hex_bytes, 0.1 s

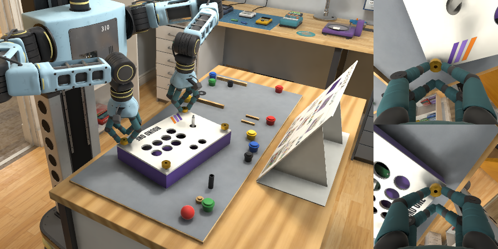R -162 595 915, 0 100 8, -100 0 4, 16, tips 18 -16 130, 19 16 130, -19 5 126, -19 -4 127. L 2 596 1116, -5 100 7, -84 -1 -54, 16, tips 19 16 129, 19 -17 130, -19 -5 126, -19 4 126. Base. Camera 679, 2 52 86, 100 -3 0

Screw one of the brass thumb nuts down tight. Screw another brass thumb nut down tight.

80A7CF8008457FEAC6FC78008008008008008008008008008008008008067CF800836801ABEFDB800800800800800800800800800800800800800800800
